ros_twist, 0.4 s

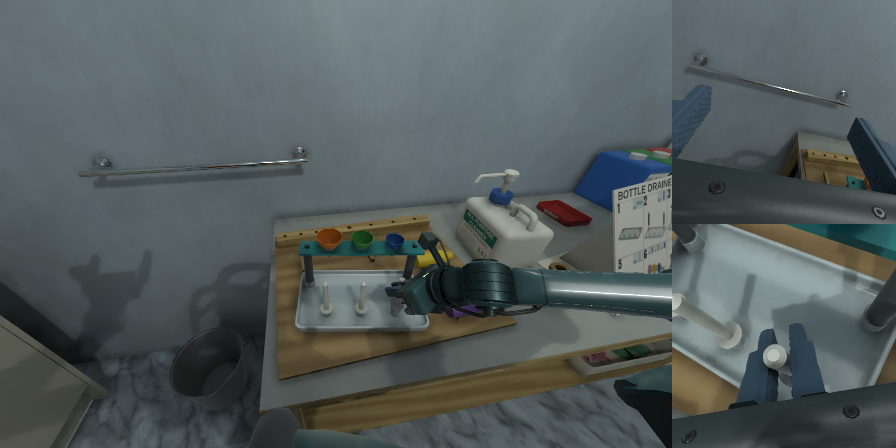R 420 -214 89, 62 32 -72, 46 -89 0, 11. L 322 315 525, 98 -11 -17, -10 -99 7, 110. Base. Head -12 36. Camera 114 -18 514, 79 -17 -59, -21 -98 0

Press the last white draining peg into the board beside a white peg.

right_twist: {linear: {x: -0.001, y: 0.000, z: -0.016}, angular: {x: 0.00, y: 0.00, z: 0.00}}
right_gripper: {position: 0.000}
left_twist: {linear: {x: 0.000, y: 0.000, z: 0.000}, angular: {x: 0.00, y: 0.00, z: 0.00}}
left_gripper: {position: 0.110}
cmd_vel: {linear: {x: 0.000, y: 0.000}, angular: {z: 0.000}}
head: {pan: 0.00, tilt: 0.00}
